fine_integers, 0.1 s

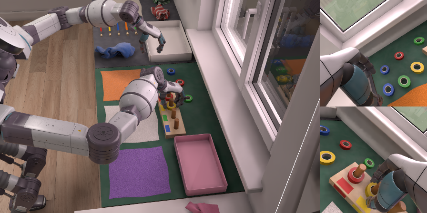R 855 137 49, 1 -1 -100, 93 36 1, 39, tips 22 28 153, 30 87 154, 6 88 154. L 768 461 147, -1 0 -100, -99 -12 1, 62, tips 21 -16 153, 30 -99 155, 5 -99 155. Base. Camera 675 -1175 1287, 7 72 -69, 100 -6 4
85491,13746,4872,17715,25740,-47,3923,2166,2771,15330,2971,8668,15429,592,8799,15445,76763,46109,14696,23432,-20843,-59,6203,2123,-1650,15311,2993,-9896,15476,530,-9889,15460,0,0,0

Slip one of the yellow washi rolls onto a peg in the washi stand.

85467,13746,4800,17714,25742,-51,4049,2166,2680,15330,2977,8790,15431,586,8910,15447,76762,46112,14697,23432,-20843,-58,6237,2107,-1664,15311,2990,-9917,15477,533,-9894,15455,-3,-2,1
